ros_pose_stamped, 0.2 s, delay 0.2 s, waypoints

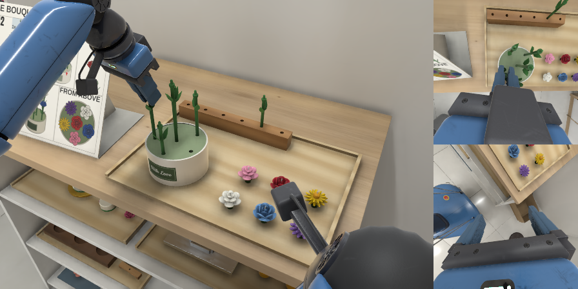R 332 -196 985, 44 19 -88, 84 -42 34, 94. L 536 204 1022, 42 -5 -90, -12 -99 0, 10. Base. Camera 90 -211 1375, 67 40 -62, 51 -86 -1
right_pose: {position: {x: 0.3317, y: -0.1961, z: 0.9845}, orientation: {x: 0.806, y: 0.537, z: 0.245, w: 0.046}}
right_gripper: {position: 0.0940}
left_pose: {position: {x: 0.5362, y: 0.2037, z: 1.0218}, orientation: {x: 0.974, y: -0.057, z: 0.219, w: 0.011}}
left_gripper: {position: 0.0096}
base: {forward: 0.0000, left: 0.0000, turn_left: 0.000}

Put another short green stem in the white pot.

right_pose: {position: {x: 0.3315, y: -0.1961, z: 0.9848}, orientation: {x: 0.806, y: 0.537, z: 0.245, w: 0.046}}
left_pose: {position: {x: 0.5357, y: 0.2037, z: 1.0011}, orientation: {x: 0.972, y: -0.058, z: 0.227, w: 0.009}}
left_gripper: {position: 0.0000}
